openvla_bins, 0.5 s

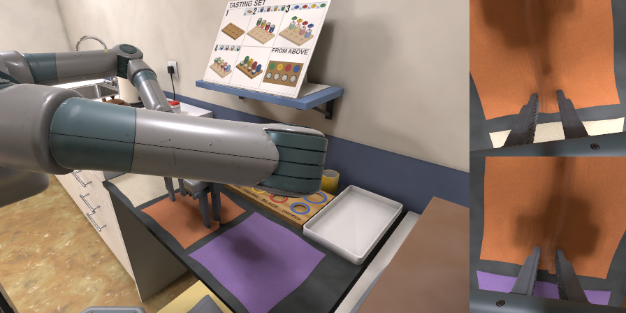R -68 191 820, 5 89 45, 72 -34 60, 26. L -198 132 949, 4 89 45, -73 34 -59, 32. Base. Camera 1331, -4 -89 -45

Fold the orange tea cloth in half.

128 128 128 128 128 128 40 128 128 128 127 128 128 51 128 128 128
